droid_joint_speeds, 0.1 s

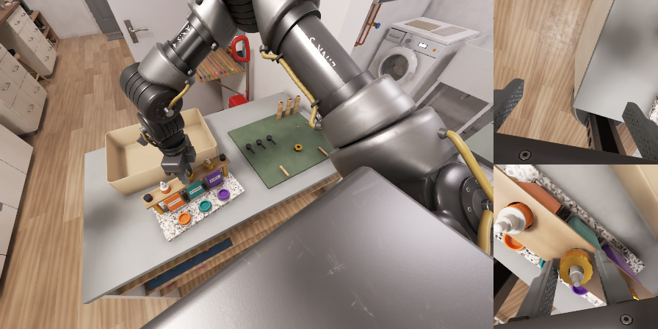R joints 118 2 -128 107 -48 17 -45, 477 -63 141, 0 0 -100, 83 -56 0, 42. L joints 132 39 -131 101 -72 28 145, 523 357 268, 0 0 -100, 0 -100 0, 110. Torso joints 798. Base. Head -34 53. Camera 112 -41 606, 50 -34 -80, -56 -83 0

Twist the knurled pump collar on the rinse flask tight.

[-0.06, 0.01, 0.08, -0.01, -0.10, -0.05, -2.02, 0.62, -0.01, 0.01, 0.00, 0.01, 0.01, -0.02, 0.00, 0.00, 0.007, 0.000, 0.000, 0.00, 0.00, 0.00]
